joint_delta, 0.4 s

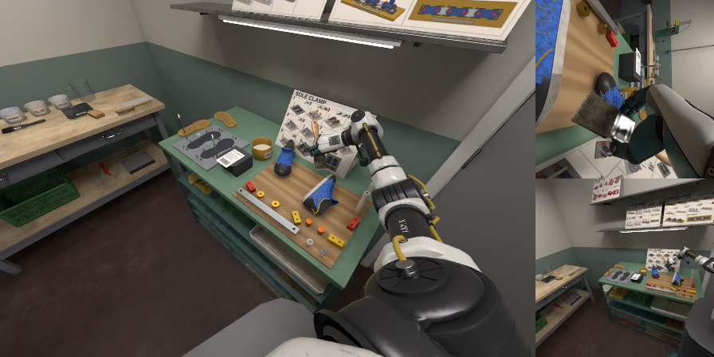R joints 35 52 56 86 -73 -111, 542 -579 141, 58 -19 -79, 36 93 4, 45, tips 15 16 124, 24 76 125, 6 76 125, -10 43 56, -22 42 51. Torso joints 415. Base. Head -30 45. Camera 66 -47 670, 61 -35 -71, -50 -87 0

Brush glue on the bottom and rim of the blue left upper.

R499500502500502501485t502531492i498484497m499485495r500500500l500500500 B500500500 E501500
